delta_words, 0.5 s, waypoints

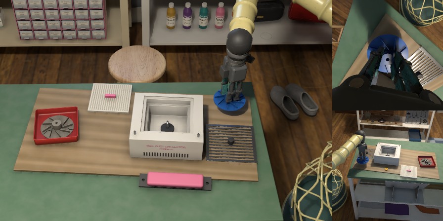R 251 1240 1341, -2 100 0, 34 1 -94, 29. Base. Camera 1332, 1 70 71, 100 -2 0

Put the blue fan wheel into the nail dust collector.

R left 77 up 74 near 41 ccw 3 tipright 1 close 11 B500500500
